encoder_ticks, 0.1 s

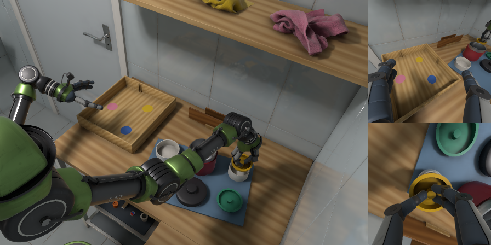R joints 9 42 53 -21 -63 -145, 749 -357 101, -3 1 -100, -77 64 3, 7, tips 0 -12 144, 12 12 146, -12 12 146. L joints 30 -3 120 75 -106 42, 531 240 234, 81 -38 -45, -42 -91 0, 126, tips 0 75 145, 12 -74 147, -12 -74 147. Torso joints 666. Base. Camera 40 -580 1071, 54 40 -74, 63 -77 5
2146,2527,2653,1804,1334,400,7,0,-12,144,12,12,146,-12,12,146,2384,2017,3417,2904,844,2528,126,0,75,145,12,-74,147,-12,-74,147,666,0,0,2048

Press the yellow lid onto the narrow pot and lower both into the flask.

2145,2532,2644,1803,1342,402,0,0,1,138,12,0,142,-12,1,141,2384,2017,3416,2904,844,2528,126,0,75,145,12,-74,147,-12,-74,147,666,0,0,2048
